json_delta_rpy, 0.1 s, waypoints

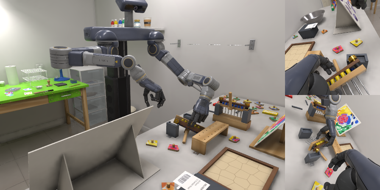R 429 -192 196, 0 0 -100, 77 64 0, 36, tips 15 21 124, 24 72 125, 6 72 125, -10 40 66, -21 39 60. L 536 -8 75, -31 -14 -94, -46 89 2, 46, tips 15 -16 124, 24 -77 125, 6 -77 125, -10 -40 66, -22 -39 60. Base. Camera 1007 -827 509, -69 66 -29, 70 72 -1

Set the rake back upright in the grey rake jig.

{"right": {"position": {"x": 0.5, "y": 0.4, "z": 0.0}, "grip": 0.38, "thumb": {"thumb_x": 0.1, "thumb_y": -0.1, "thumb_z": 0.0}, "index": {"index_x": 0.0, "index_y": -0.7, "index_z": -0.1}, "middle": {"middle_x": 0.0, "middle_y": 0.6, "middle_z": 0.0}, "ring": {"ring_x": -0.1, "ring_y": 0.1, "ring_z": 0.2}, "little": {"little_x": 0.3, "little_y": -0.1, "little_z": -0.1}}, "left": {"position": {"x": -1.2, "y": -0.2, "z": -3.4}, "rotation": {"roll": 0.0, "pitch": -0.1, "yaw": 0.5}, "grip": 0.47, "thumb": {"thumb_x": 0.1, "thumb_y": 0.2, "thumb_z": 0.0}, "index": {"index_x": 0.0, "index_y": 0.1, "index_z": -0.4}, "middle": {"middle_x": 0.0, "middle_y": -0.1, "middle_z": 0.0}, "ring": {"ring_x": 0.0, "ring_y": 0.0, "ring_z": 0.1}, "little": {"little_x": 0.2, "little_y": 0.0, "little_z": 0.1}}, "base": {"forward": -0.1, "left": -0.3, "turn_left": 0.0}}
